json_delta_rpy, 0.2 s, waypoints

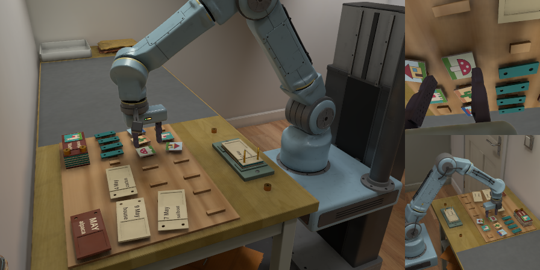R 571 -41 830, 0 0 -100, 100 5 0, 50. Camera 714 749 1247, -34 -83 -45, -92 38 -1

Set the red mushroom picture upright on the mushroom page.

{"arm": {"position": {"x": 5.4, "y": -3.1, "z": -2.8}, "rotation": {"roll": -0.1, "pitch": -0.3, "yaw": -0.1}}}
